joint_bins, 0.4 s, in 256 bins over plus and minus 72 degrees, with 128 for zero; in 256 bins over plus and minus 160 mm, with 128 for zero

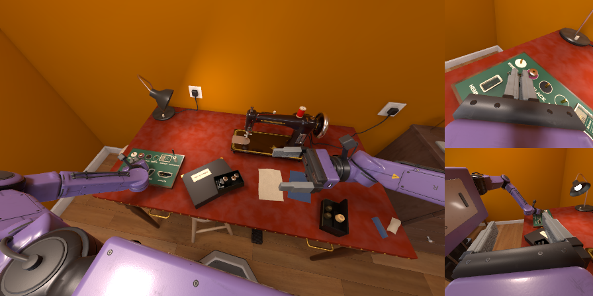R joints 137 54 26 121 49 -67 73, 382 -72 332, -21 97 -7, 98 22 1, 94. L joints 82 82 49 109 -30 81 108, 452 561 37, 60 68 -42, 75 -66 0, 9. Torso joints 734. Base. Camera 124 20 695, 61 16 -78, 26 -97 0

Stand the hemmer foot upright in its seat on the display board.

128 128 128 128 128 128 128 255 130 130 129 130 129 128 125 0 128 128 128 128
